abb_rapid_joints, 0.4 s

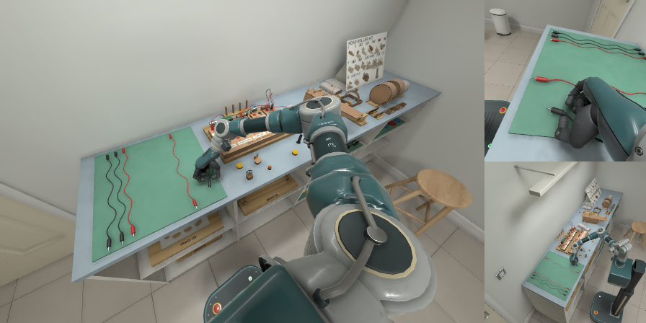R joints 78 52 -105 84 134 -54 -52, 481 -140 822, -39 16 -91, 37 93 0, 12, tips 17 28 106, 17 67 108, 6 43 74, -10 41 66, -21 39 60. Torso joints 683. Base. Head -36 52. Camera 115 -48 1397, 50 -36 -79, -58 -81 0
MoveAbsJ [77.9,51.6,-104.8,84.4,133.9,-53.7,-51.6], vmax, fine, tool0;
g_MoveTo 11.7;
Set_thumb [16.9,28.2,106.4];
Set_index [17.3,66.5,108.3];
Set_middle [6.4,43.2,73.7];
Set_ring [-9.6,40.5,65.9];
Set_little [-21.1,38.8,59.8];
Set_torso [682.7];
Set_base [0.0,0.0,0.0];
Set_head [-35.6,51.6];

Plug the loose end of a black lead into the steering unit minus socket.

MoveAbsJ [75.1,49.3,-104.2,82.1,133.6,-54.5,-54.9], vmax, fine, tool0;
g_MoveTo 11.9;
Set_thumb [16.9,28.2,106.3];
Set_index [17.6,66.7,108.3];
Set_middle [6.4,43.2,73.8];
Set_ring [-9.7,40.6,65.9];
Set_little [-21.3,39.3,59.5];
Set_base [0.0,-0.1,0.0];
Set_head [-35.6,51.7];
